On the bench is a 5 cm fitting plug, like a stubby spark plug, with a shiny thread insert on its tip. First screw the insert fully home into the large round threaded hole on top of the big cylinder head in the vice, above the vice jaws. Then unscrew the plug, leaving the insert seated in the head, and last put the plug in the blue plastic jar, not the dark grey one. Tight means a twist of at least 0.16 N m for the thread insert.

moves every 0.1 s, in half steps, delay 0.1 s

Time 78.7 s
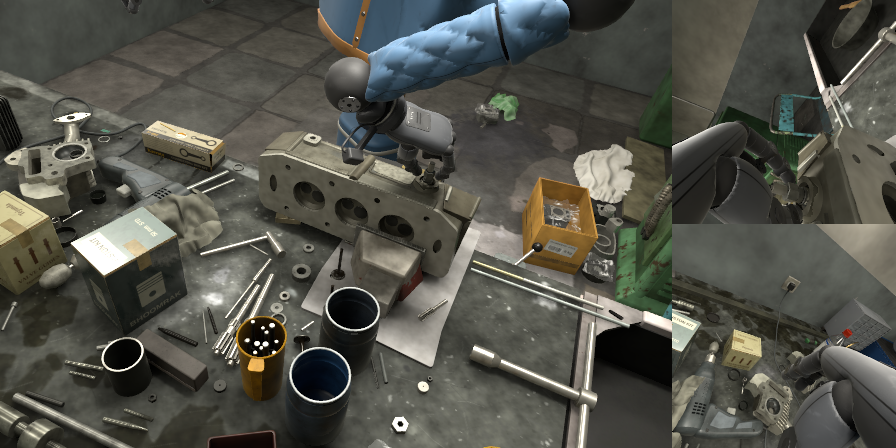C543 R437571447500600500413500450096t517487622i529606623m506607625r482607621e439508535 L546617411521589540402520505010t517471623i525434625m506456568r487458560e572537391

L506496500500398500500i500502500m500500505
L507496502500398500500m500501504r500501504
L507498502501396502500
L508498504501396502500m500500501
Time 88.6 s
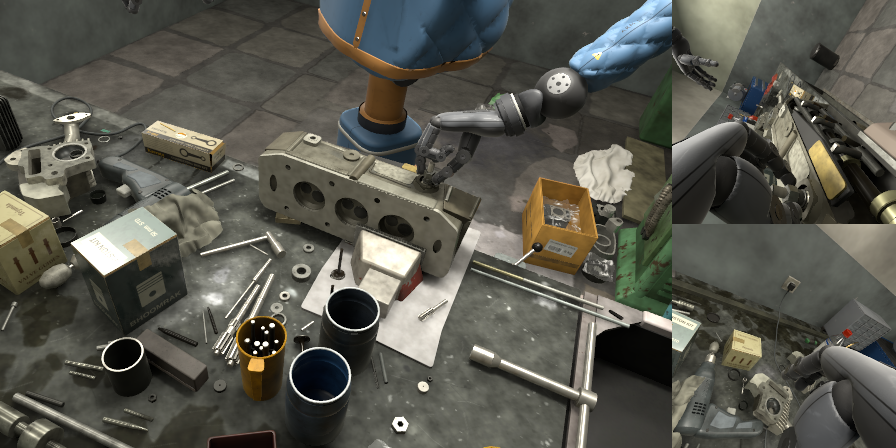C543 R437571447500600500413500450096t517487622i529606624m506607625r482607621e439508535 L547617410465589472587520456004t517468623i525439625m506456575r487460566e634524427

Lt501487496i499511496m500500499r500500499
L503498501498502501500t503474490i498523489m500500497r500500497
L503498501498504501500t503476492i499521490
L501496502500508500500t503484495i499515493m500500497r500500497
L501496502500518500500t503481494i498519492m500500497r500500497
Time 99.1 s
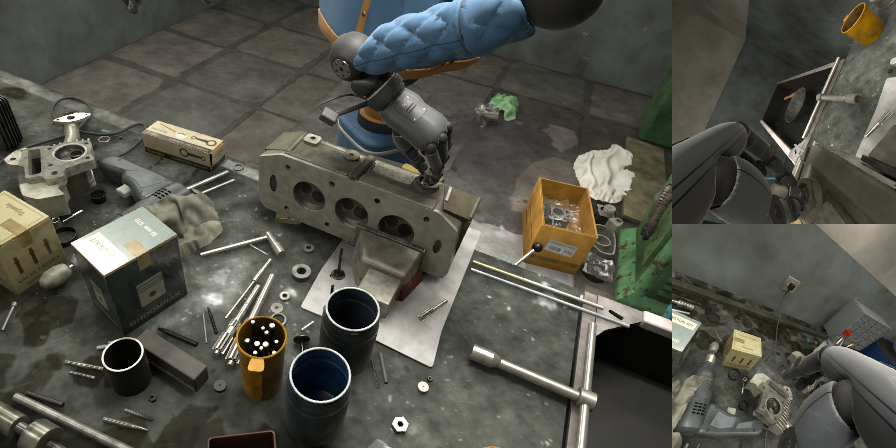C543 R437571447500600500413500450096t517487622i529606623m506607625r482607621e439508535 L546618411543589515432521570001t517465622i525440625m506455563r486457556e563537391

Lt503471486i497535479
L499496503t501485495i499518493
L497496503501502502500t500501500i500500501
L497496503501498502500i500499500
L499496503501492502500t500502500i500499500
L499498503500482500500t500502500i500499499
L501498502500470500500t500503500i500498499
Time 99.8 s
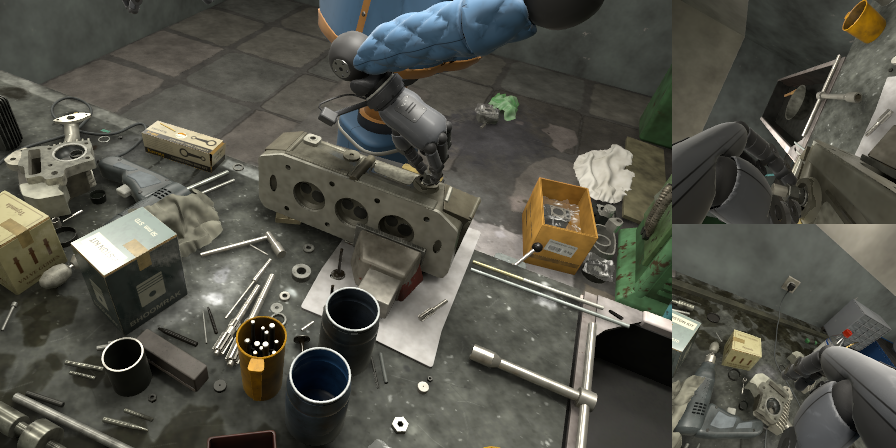C543 R438571447500600500413500450096t517487622i529606623m506607625r482607621e439508535 L546618411542589517430520568004t517466623i525436626m506455563r486457556e564537391

L502496499500444500500t500503500
L504496499500418500500i500499499
L505498496500408500500
L506498498500408500500
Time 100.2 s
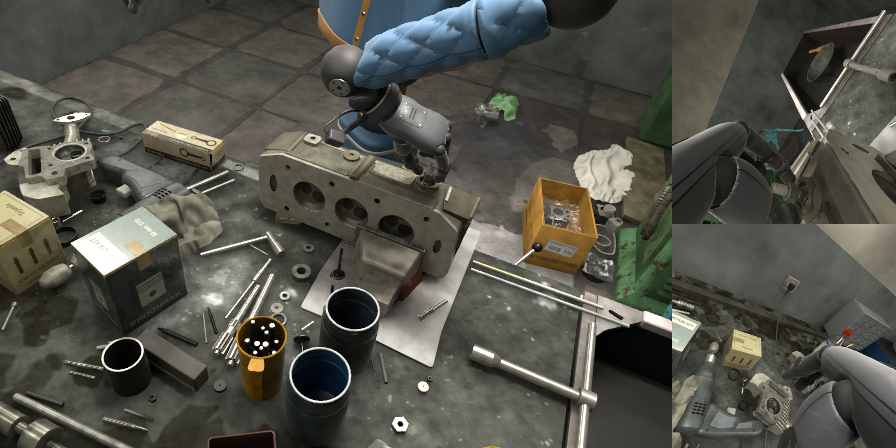C543 R437571447500600500413500450096t517487622i529606623m506607625r482607621e439508535 L546618411531589532408520533008t517469622i525434625m506455563r486457556e568537391

L504496499500408500500t500501500m500500501r500501501
L506496500500408500500i500501500m500501503r500501502
L507496502500408500500m500501505r500502504
L507498502500410500500t500501501m500501507r500501505
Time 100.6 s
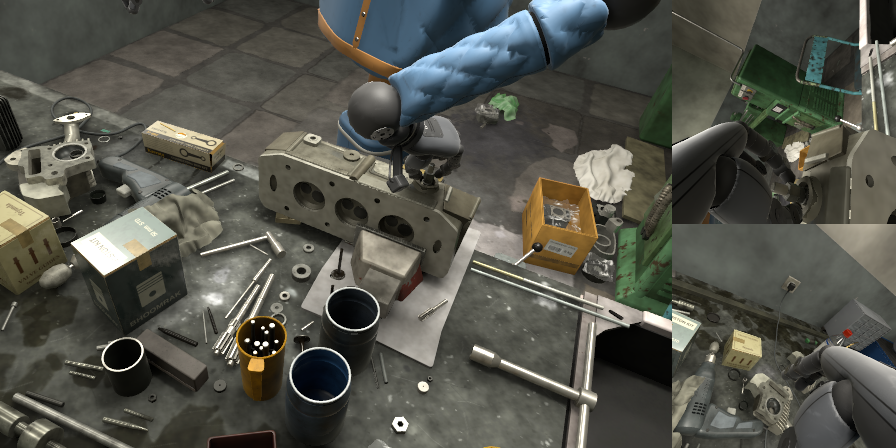C543 R437571447500600500413500450096t517487622i529606623m506607625r482607621e439508535 L545618410502589545409521464009t517470622i525434625m506455564r486458557e581535392

L507496502501410502500t500501501m500501507r500501505
L508496504501408502500t500501501m500500506r500501506
L506496506500408500500
L506496506500408500500
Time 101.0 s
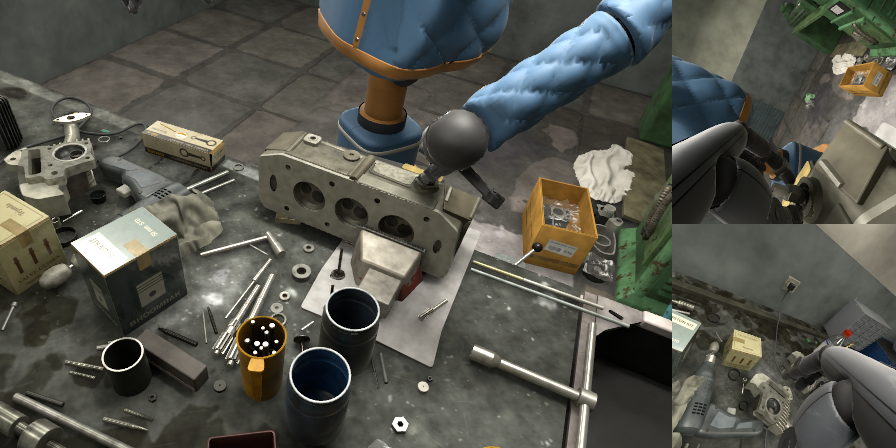C543 R438571447500600500413500450096t517487622i529606623m506607625r482607621e439508535 L546618410472589536455521413009t517471623i525435625m506457572r487459563e598531397

Re501500497 L505498509498408501500m500500501e581474547
L505498509499408503500m500500501r500500501e582474557
L504496511501410502500e577476561
L504496511500410500500m500500501
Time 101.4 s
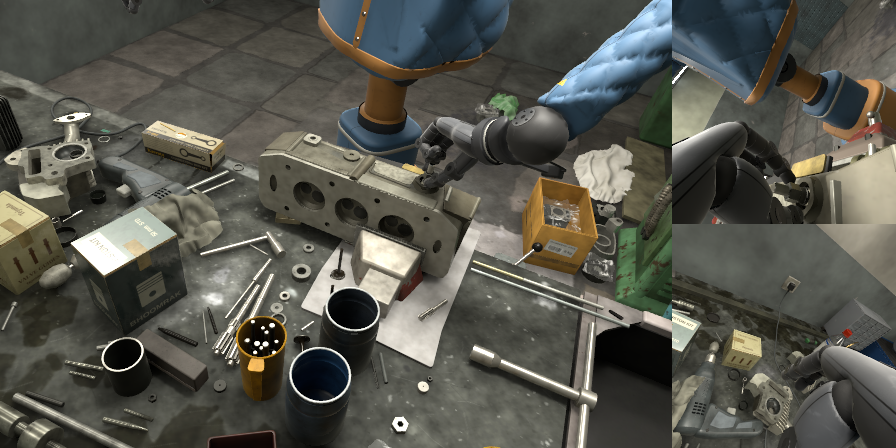C543 R437571447500600500413500450096t517487622i529606623m506607625r482607621e439508535 L546618409456589508524520405010t517472624i525435625m506456574r487460566e616525407

L499496511499408503500
L502498512499414503500
L500498513500438500500
L499496509500464500500
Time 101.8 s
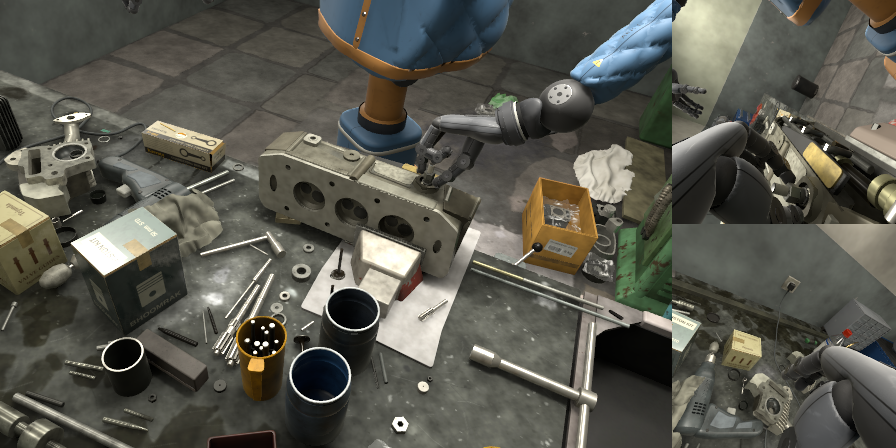C543 R437571447500600500413500450096t517487622i529606623m506607625r482607621e439508535 L547618409461589478579520443010t517472624i525435625m506456575r487460566e631522422

L497496505499484503500
hold
hold
hold
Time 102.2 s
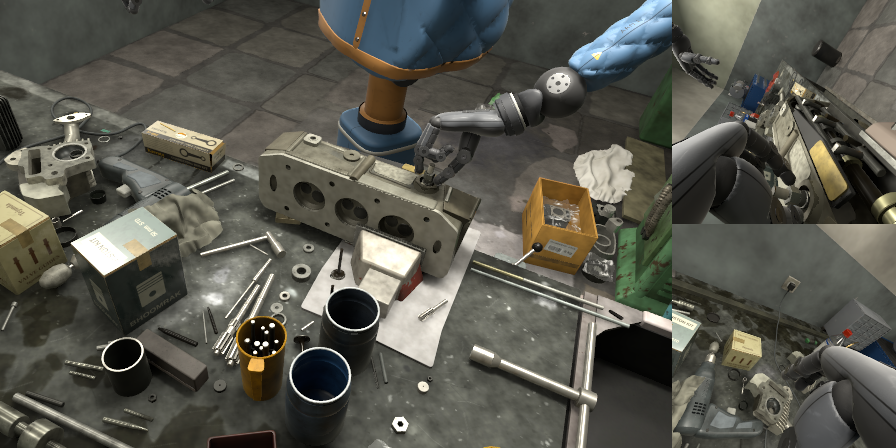C543 R437571447500600500413500450096t517487622i529606623m506607625r482607621e439508535 L546618410465589471588520457010t517472624i525435625m506456575r487460566e635525428

L501498504t500495500i500504500
hold
L501498502t500495500i500504500
Lt500501500i500504500
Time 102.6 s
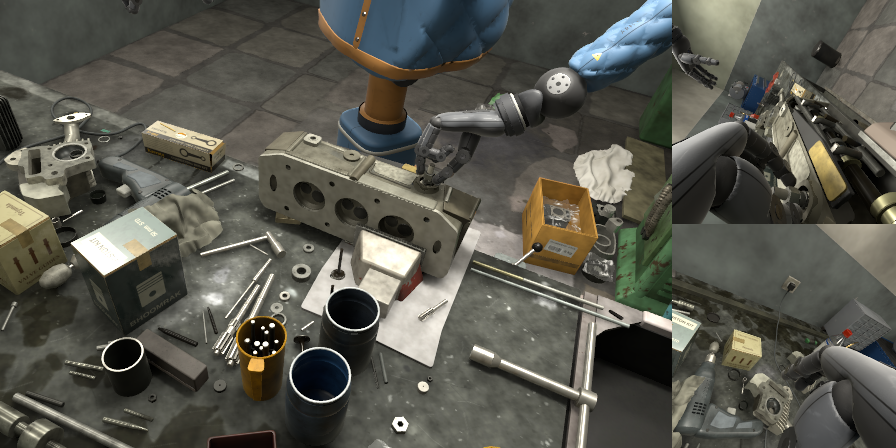C543 R438571447500600500413500450096t517487622i529606623m506607625r482607621e439508535 L547618410465589471588520457005t517469624i525438625m506456575r487460566e635525428

Li499504500
Lt501493498i500505498
L501498502t503478493i499517493m500500497r500500498
Lt503475491i499518491r500500497
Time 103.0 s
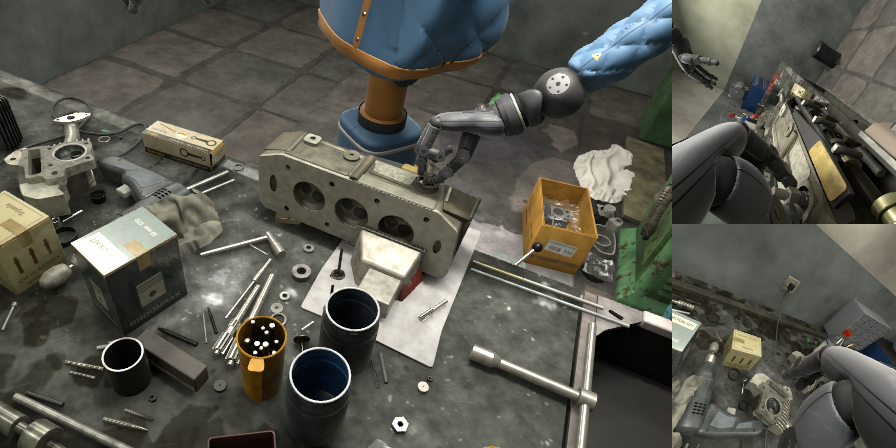C543 R437571447500600500413500450096t517487622i529606623m506607625r482607621e439508535 L546618410465589471588521457004t517469624i525441625m506456575r487460566e635525428

L501496502500504500500t502482494i499515494m500500497
L501496502500510500500m500500497r500500497
L501496502500520500500t503482494i499517493m500500497r500500497
L501496502500530500500t503478492i498521491m500500497
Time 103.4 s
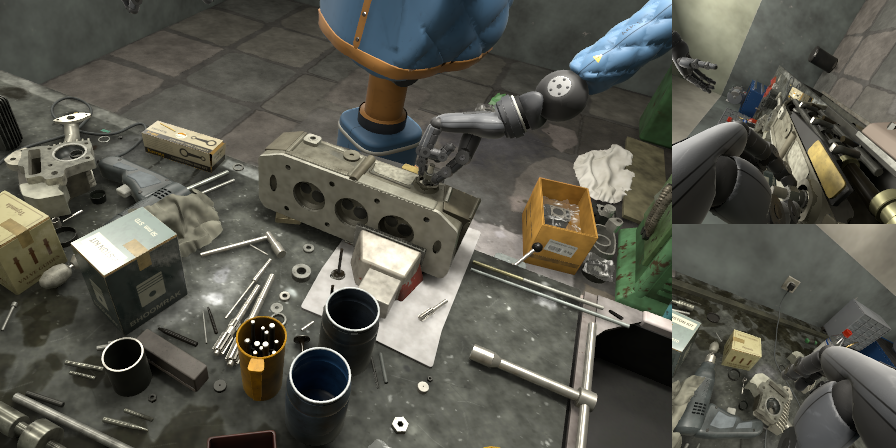C543 R438571447500600500413500450096t517487622i529606623m506607625r482607621e439508535 L547618410464589473585521452001t516466623i525441624m506456571r487460563e634524426

L500496500500538500500t504474489i498524488m500500497r500500497
L500496500500546500500t504471487i498527486m500500497e464496457
L500496500500558500500t504468485i498531483m500500497r500499497
L498496501498568501500t503465483i497534480m500500497
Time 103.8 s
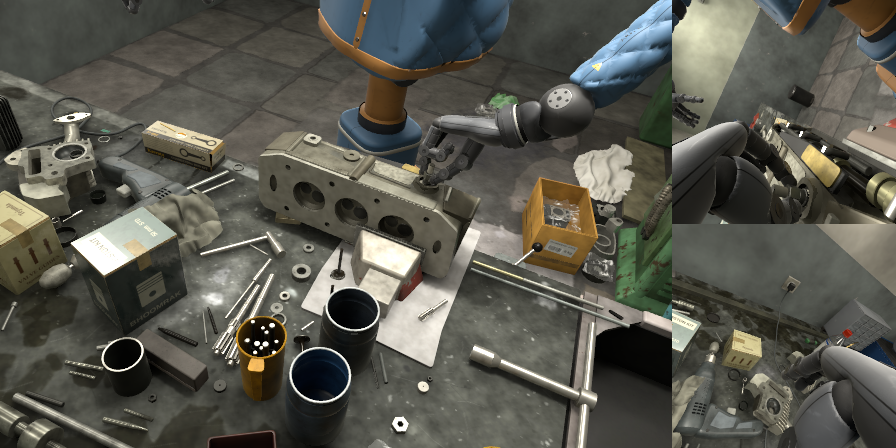C543 R438571447500600500413500450096t517487622i529606623m506607625r482607621e439508535 L547618410457589486566521428001t519465623i525440625m506456567r487460560e628522419

L498498501500576500500t502466483i497535479m500500497r500499498
L496496501500584500500m500499498r500499498
L496496501500590500500
L494496502500590500500
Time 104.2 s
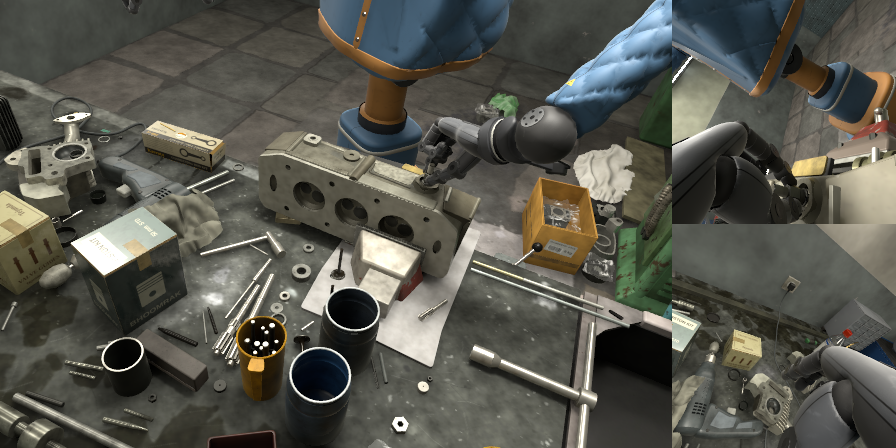C543 R437571447500600500413500450096t517487622i529606623m506607625r482607621e439508535 L546618410456589512515520403001t518465623i525440625m506456564r487458557e615524407

L494496502499590498500
L494496502499590498500
L494496502500588500500
L493496504500590500500e419520472
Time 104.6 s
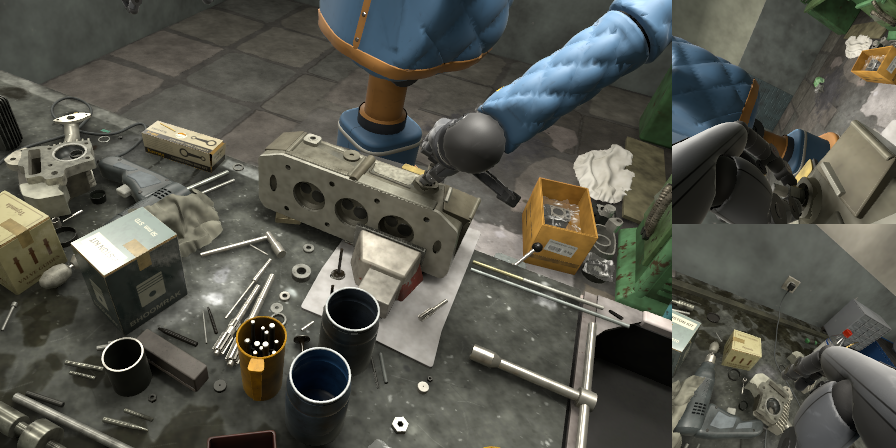C543 R437571447500600500413500450096t517487622i529606624m506607625r482607621e439508535 L546618410474589537451521415001t518465623i525440625m506455564r487458556e599531397

L493496504500590500500e418514477
L494496506500590500500e425512483
L494496506500590500500e426510487
L494496506500590500500
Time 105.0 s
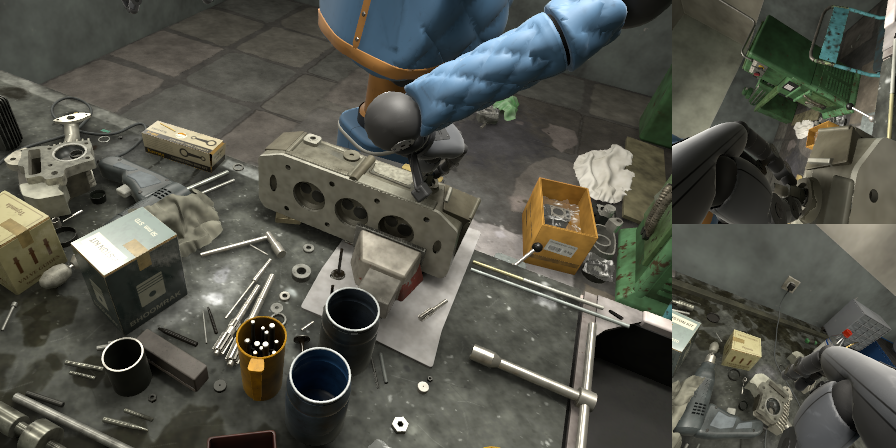C543 R437571447500600500413500450096t517487622i529606623m506607625r482607621e439507535 L546618410502589545409521464001t518465623i525439625m506455564r487458556e582535392

L496496508498590501500t502467484r500499500
L496496508501590502500
L496496508500590500500
L497496509500586500500
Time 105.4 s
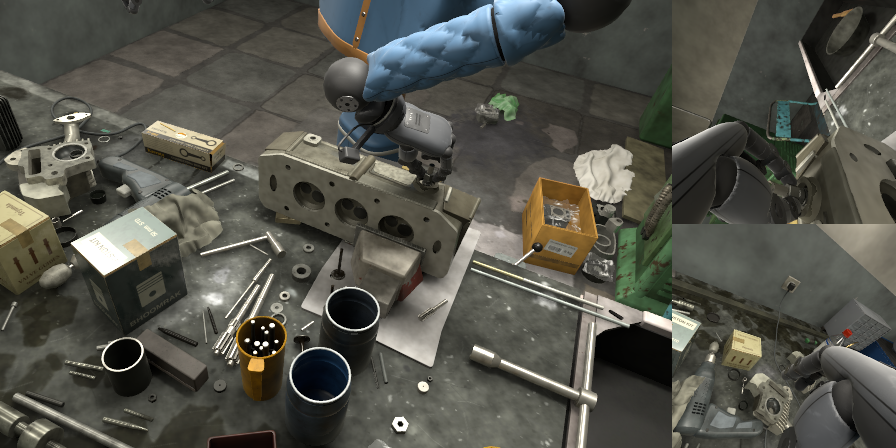C543 R437571447500600500413500450096t517487622i529606623m506607625r482607621e439508535 L546618411530589534406520528001t518464623i525439625m506455564r486457556e570537391

L498496507500564500500
L497496505500540500500
L497494505501520502500e487494500
Lt502468484
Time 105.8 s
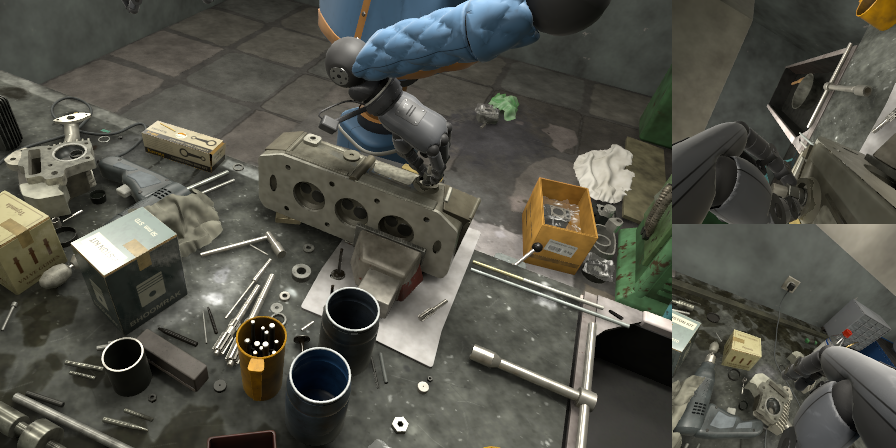C543 R438571447500600500413500450096t517487622i529606623m506607625r482607621e439508535 L546618411541589520425521563001t518464623i525439625m506455564r486457556e565538391

hold
L499496503500502500500
Lt501475490i497528486
Lt501491498i499510497
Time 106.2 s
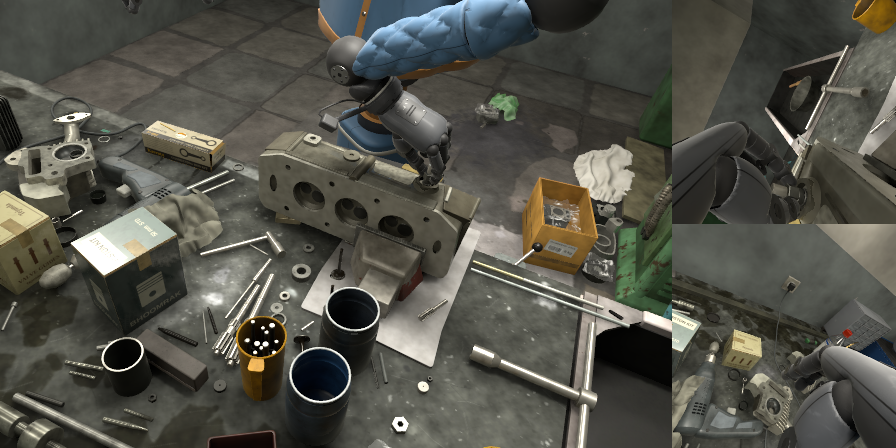C543 R438571447500600500413500450096t517487622i529606623m506607625r482607621e439508535 L546618411541589519426521563000t517464622i525439625m506455564r486457556e564538391

L499494504501500502500t501501500i500499500
L499496504501496502500t501501500i500499500
L501496502500492500500t500502499i500499499
L501496502500482500500t500502499i500499499
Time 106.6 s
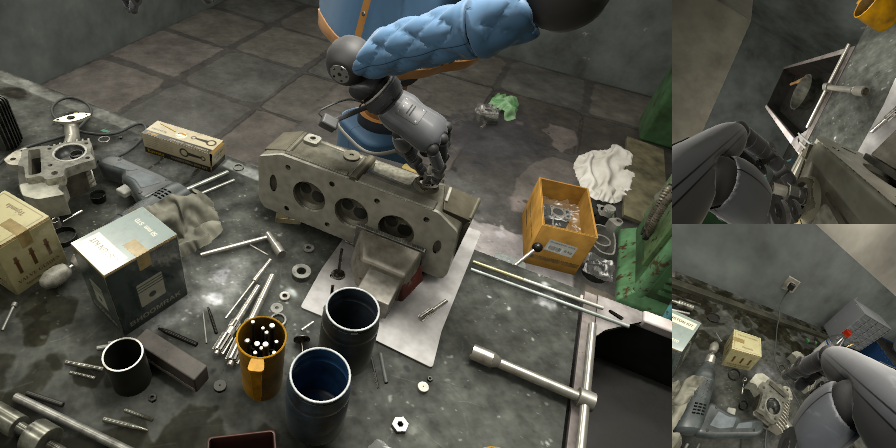C543 R437571447500600500413500450096t517487622i529606623m506607625r482607621e439508535 L546618411540589520424520562004t517466623i525436626m506455564r486457556e565538391

L501498502500468500500t500503500i500498500
L502498499500442500500i500498500
L504496499500420500500i500499500
L506496498500410500500t500502500i500501500m500500502r500501502
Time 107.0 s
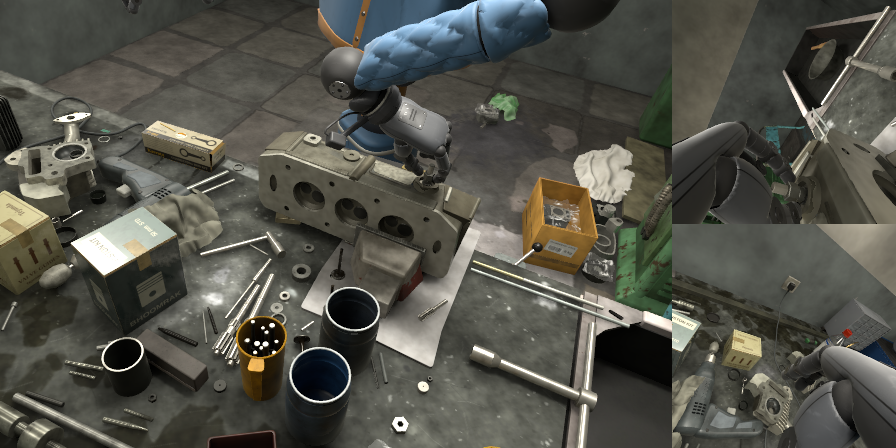C543 R437571447500600500413500450096t517487622i529606623m506607625r482607621e439508535 L545618411531589533407520532008t517469623i525434625m506455564r486457556e567537391

L506498498500408500500m500501505r500501504
L506498498500408500500t500502501m500501505r500501505
L506496500500408500500m500501505r500501504
L507496502500410500500m500500503r500501503
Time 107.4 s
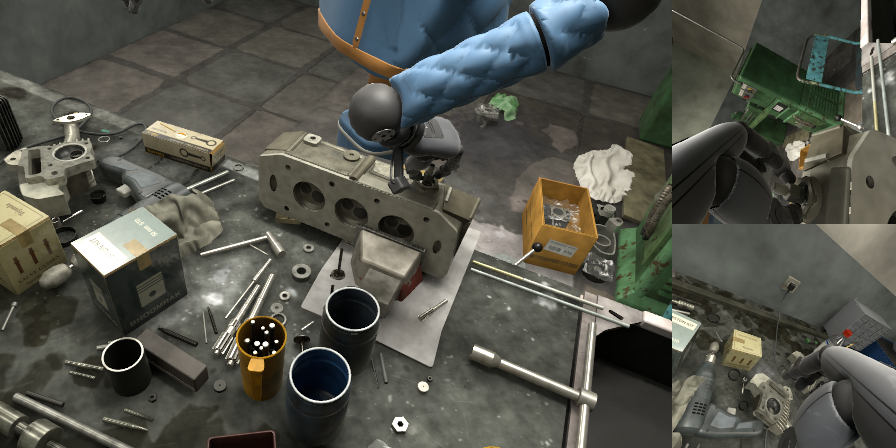C543 R438571447500600500413500450096t517487622i529606623m506607625r482607621e439507535 L545618410502589545409521463009t517471623i525435625m506456568r487458561e579536392

L507496502500410500500t500501500m500500504r500501504
L507496502498408501500m500500504r500501504
L508498504499408503500
L506496506501410502500m500500502
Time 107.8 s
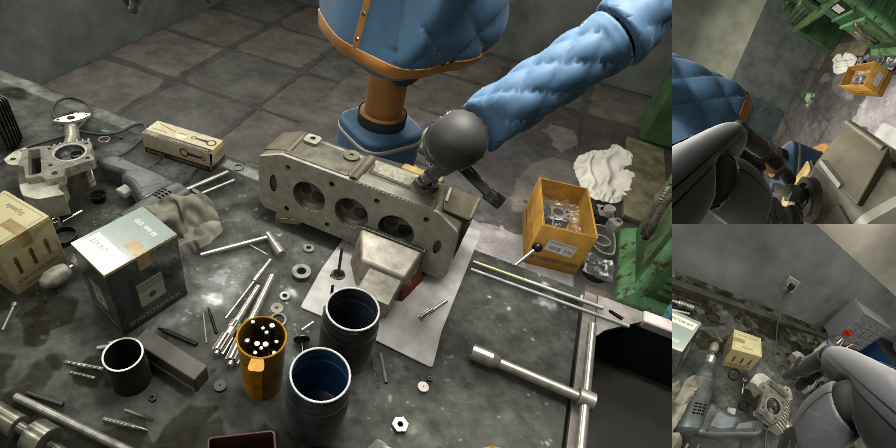C543 R438571447500600500413500450096t517487622i529606624m506607625r482607621e439507535 L546618410472590535456520413010t517472623i525435625m506456573r487460565e596532396

Re501500497 L505496509501410502500r500500501e579472541
L505498509501408502500e580472549
L503496509501408502500e575472555
L504496511500410500500e570474559
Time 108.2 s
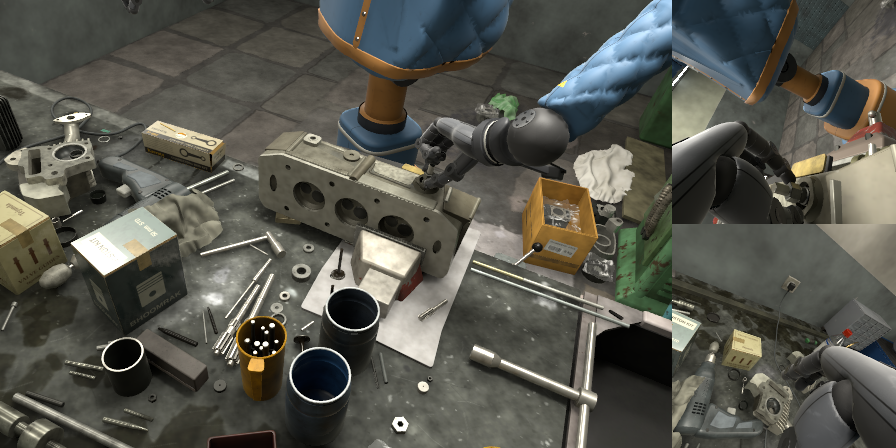C543 R437571447500600500413500450096t517487622i529606623m506607625r482607621e439507535 L546618409456589508524520405010t517472623i525435625m506456574r487460566e613525405

L502498512498410501500e568486566
L502498512499410503500
L500496513501414502500
L500496513500438500500
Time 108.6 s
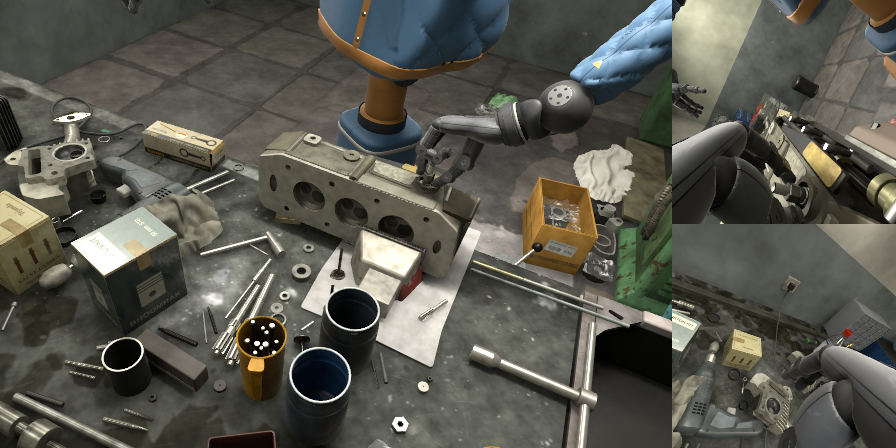C543 R437571447500600500413500450096t517487622i529606623m506607625r482607621e439507535 L547618409462589477580520443010t517472623i525435625m506456574r487460566e629522420

L499496511498464501500
L497498505499484503500
hold
hold
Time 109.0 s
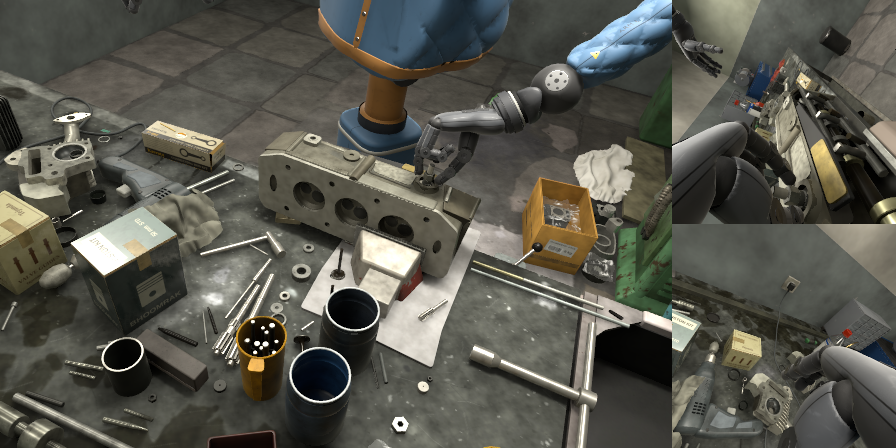C543 R437571447500600500413500450096t517487622i529606624m506607625r482607621e439507535 L547618410468589468592521465010t517472623i525435625m506456574r487460566e636526430

hold
Lt500498500i500504500
Lt500496500i500506500
Lt500501500i499506499
Lt500501500i499506500
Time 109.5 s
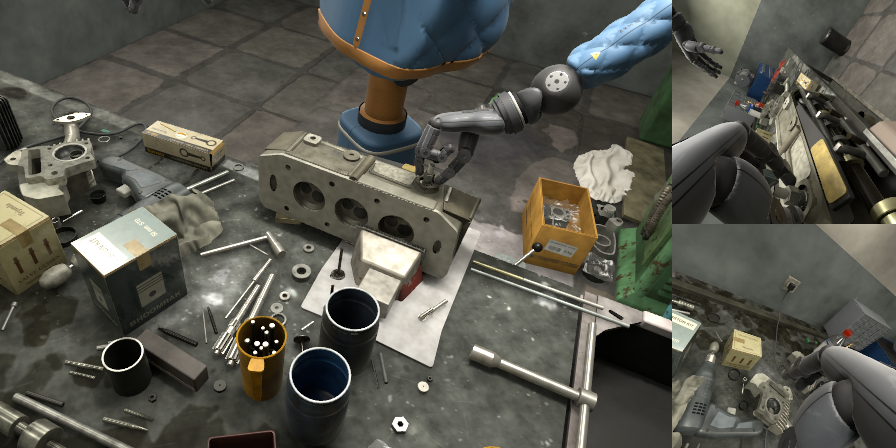C543 R438571447500600500413500450096t517487622i529606623m506607625r482607621e439507535 L547618410468589468591521465008t517472624i525438625m506456574r487460566e636526431

Lt501496499i500505498
Lt502483496i499515494m500500498r500500498
Lt503470489i498526486m500500497r500500497
Lt505461483i497534480
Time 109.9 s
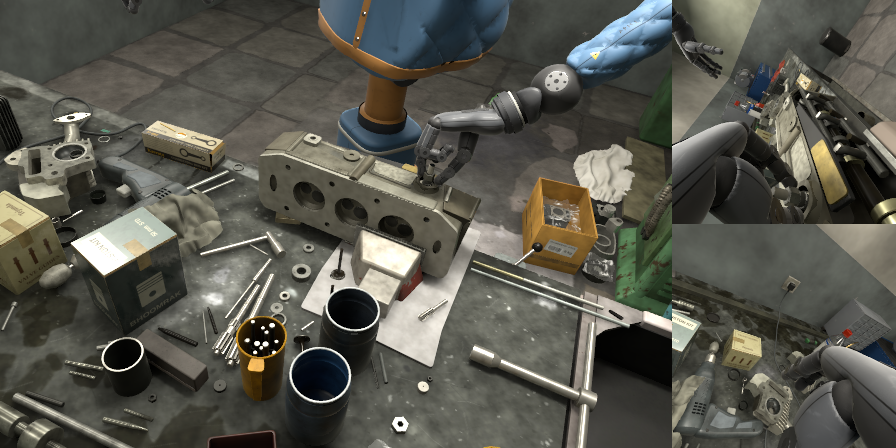C543 R437571447500600500413500450096t517487622i529606624m506607625r482607621e439507535 L546618410468589468591521465007t517472624i525441625m506456574r487460566e636526431

Li497534480m500500497r500500497
L501496502500500500500t507462482m500500497r500500497
Lt507467484i497534479m500500497
Lm500500497r500500497
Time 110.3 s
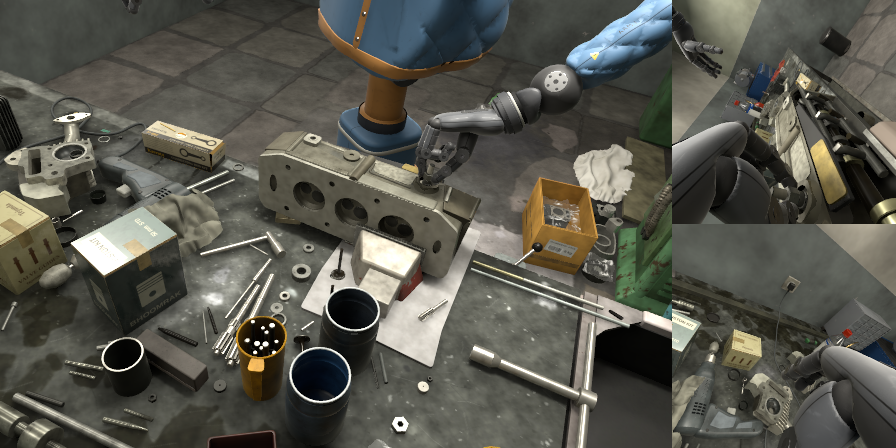C543 R437571447500600500413500450096t517487622i529606623m506607625r482607621e439507535 L546618410468589469591521465000t514466622i524443624m506456570r487460562e636526431

Lm500500497
Lm500500497r500499497
hold
Lt508467484m500500497r500499498
hold
L501496502497506499500
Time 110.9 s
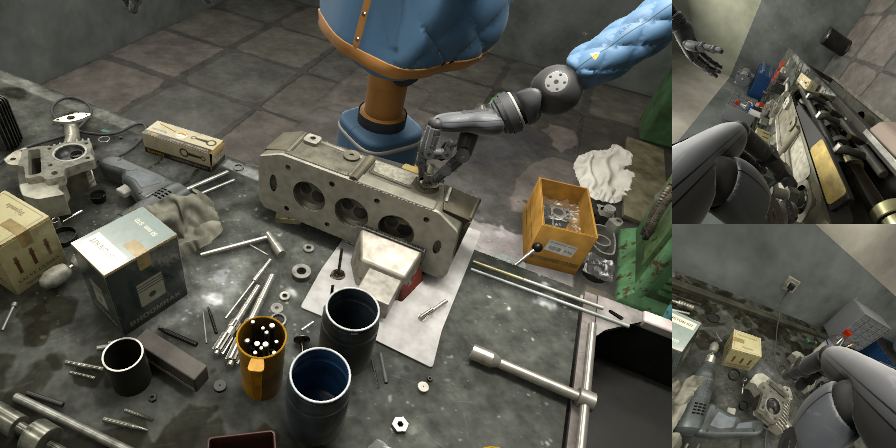C543 R437571447500600500413500450096t517487622i529606624m506607625r482607621e439507535 L547618410468589469591521465000t514466622i524442624m506456565r487458558e636526431

L503496501499510498500m500499499r500499499
L503496501500520500500
L503496501500530500500
L502496499500540500500
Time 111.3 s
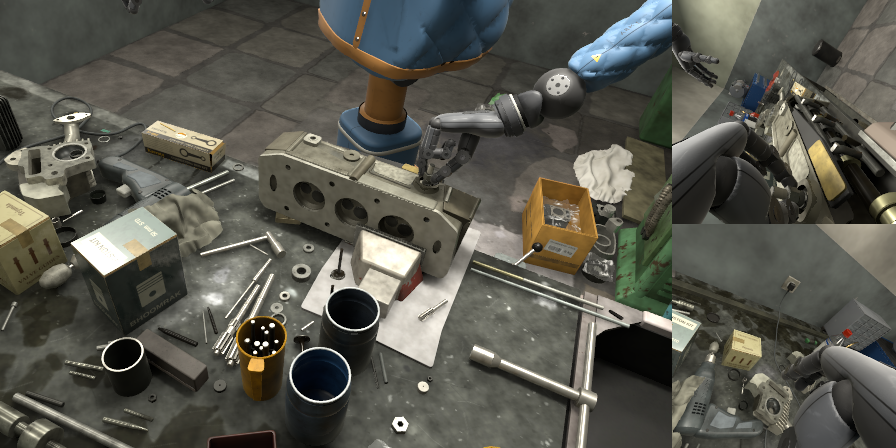C543 R437571447500600500413500450096t517487622i529606623m506607625r482607621e439507535 L547618410465589472587521455001t515466622i524442625m506455563r486458557e634525428

L502496499500548500500
L500496500498558501500
L500496500498568501500e450500445
L499496498500580500500t503468484i497536478
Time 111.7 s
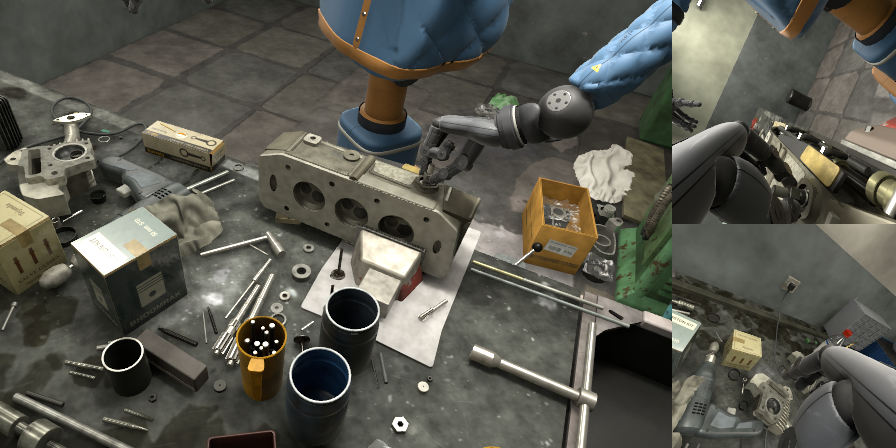C543 R438571447500600500413500450096t517487622i529606624m506607625r482607621e439507535 L546618410456589488563520425001t518466622i525441625m506455563r486457556e626521417

L497498499499590498500
L496498499499594498500
L496496499500596500500
L496496499500596500500
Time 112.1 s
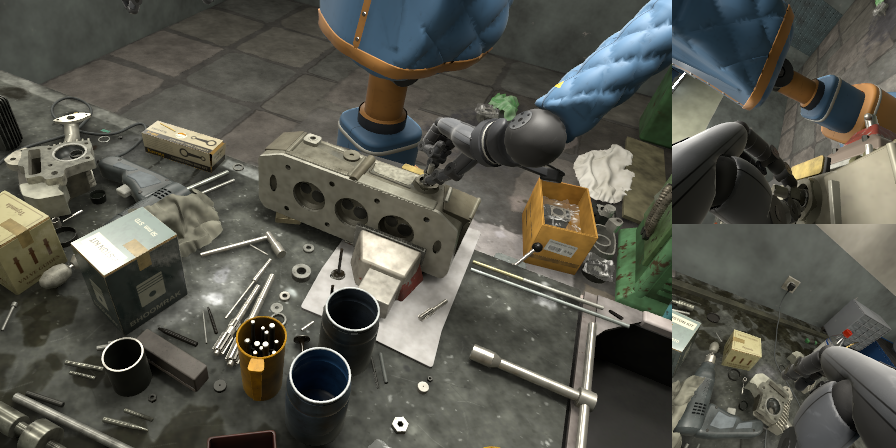C543 R437571447500600500413500450096t517487622i529606623m506607625r482607621e439507535 L546618410458589518502520402001t518466622i525441625m506455563r486457556e612525404

L494496500500596500500
L492496503500596500500
L492496503498596501500e412524470
L493496504498596501500e414516476
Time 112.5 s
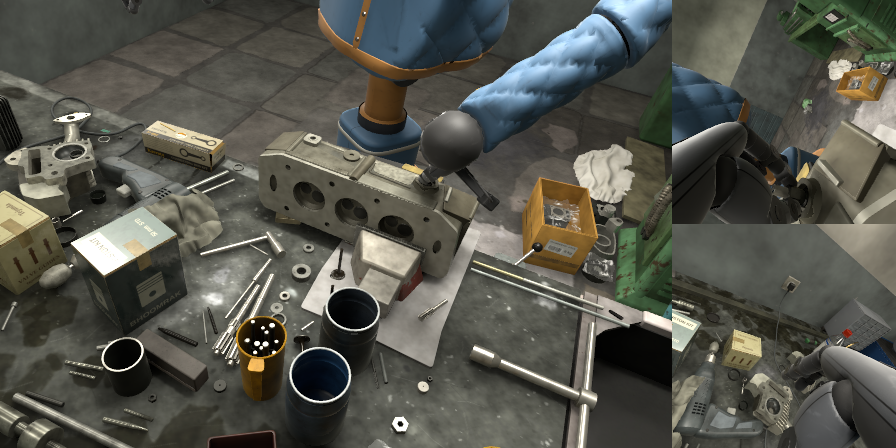C543 R437571447500600500413500450096t517487622i529606624m506607625r482607621e439507535 L546618410480589541437521425001t518466622i525441625m506455563r486457556e595533396

L493496504498596501500t502469485
L493496504500596500500
L492496507500598500500
L492496509498598501500
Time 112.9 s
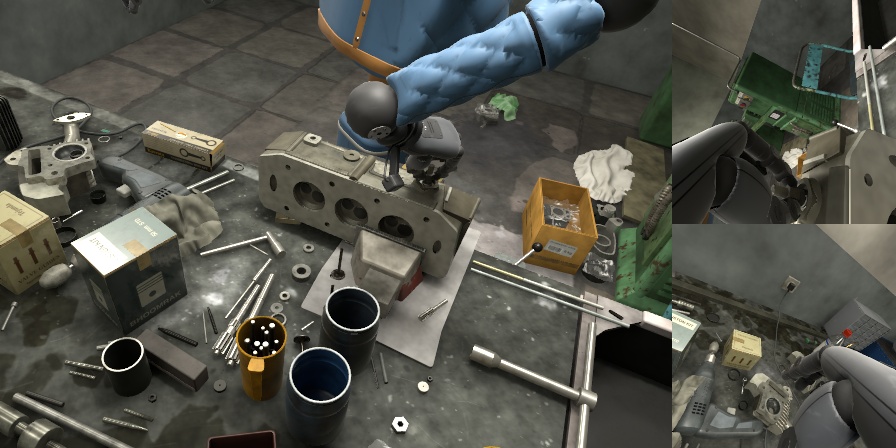C543 R437571447500600500413500450096t517487622i529606623m506607625r482607621e439507535 L546618410513589544403521486001t517465622i525441625m506455563r486457556e578536392

L494496508499596503500e446504497
L495496510501596502500
L495496510500592500500
L497496509500570500500
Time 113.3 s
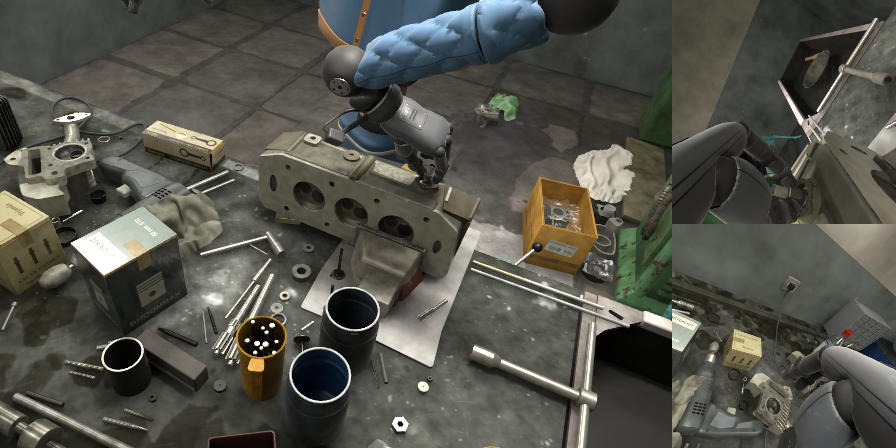C543 R438571447500600500413500450096t517487622i529606623m506607625r482607621e439507535 L546618411538589524418521553001t517465622i525440625m506455563r486457556e567538391

L498494507501542502500
L498494507501520502500
hold
Lt502470486i497537477
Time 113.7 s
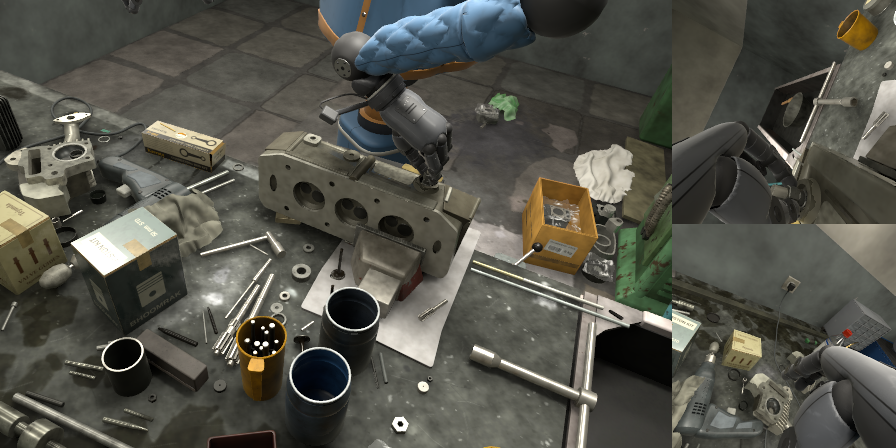C543 R438571447500600500413500450096t517487622i529606623m506607625r482607621e439507535 L546618411544589513435521573001t516465622i525441625m506455563r486457556e564539391

L497494505503502501500
hold
hold
L501496504500500500500
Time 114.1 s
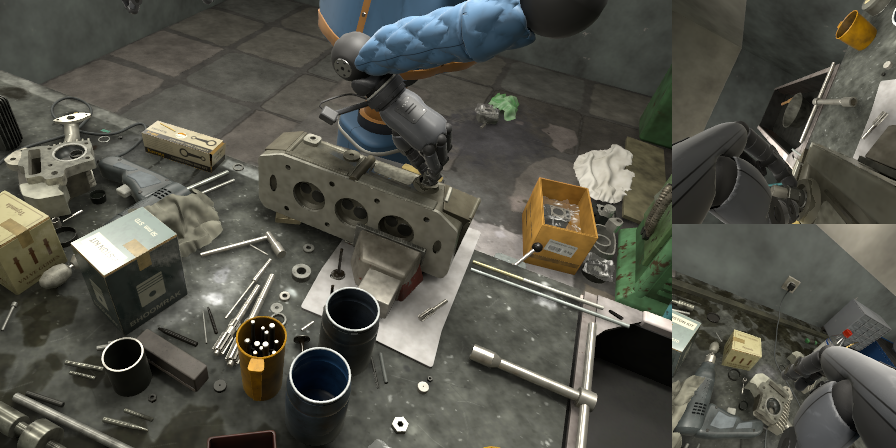C543 R438571447500600500413500450096t517487622i529606623m506607625r482607621e439507535 L546618411544589513435521573001t515465622i525441625m506455563r486457556e564539391

hold
hold
Li496538476
L501498504500500500500
hold
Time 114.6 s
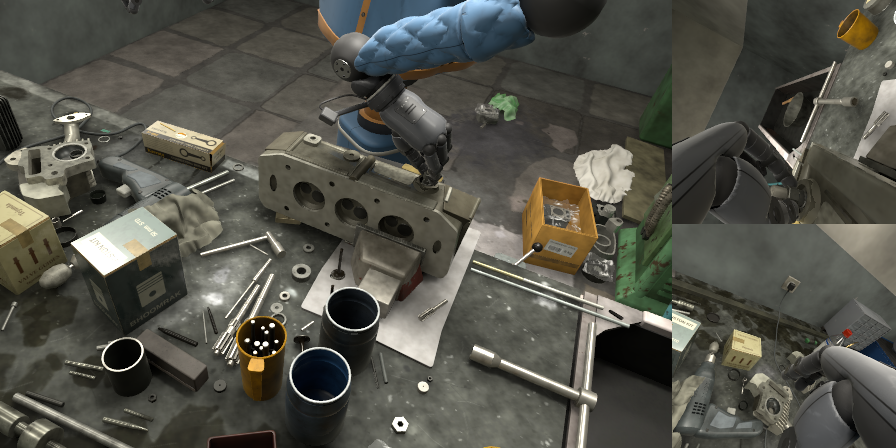C543 R437571447500600500413500450096t517487622i529606624m506607625r482607621e439507535 L546618411544589513435521573001t515465622i525441625m506455563r486457556e564539391

L501496504
hold
Lt503471488i497536478
L499496504t501485495i498519492
L498496507501502502500t500500499i500500501
L498494507501500504500t500501500i500499500e494492500
